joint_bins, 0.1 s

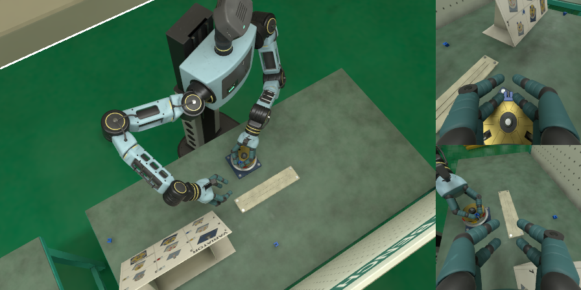R joints 67 127 -78 122 149 -58 10, 333 -387 208, 44 62 -64, 82 -58 0, 26, tips 19 -21 131, 19 21 131, -19 21 131, -19 -21 131. L joints 24 -2 -64 112 27 -72 86, 300 -228 105, 14 -75 -64, -98 -18 -1, 12, tips 18 14 131, 19 -14 131, -19 -14 131, -19 14 131. Torso joints 684. Base. Camera 545 -674 1463, -25 31 -92, 80 60 -2

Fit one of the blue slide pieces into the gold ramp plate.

128 128 128 128 128 128 128 59 128 128 128 128 128 128 128 128 128 128 128 128 127 128 128 128 128 129 128 28 128 128 128 128 128 128 128 128 128 128 128 128 128 128 128 128
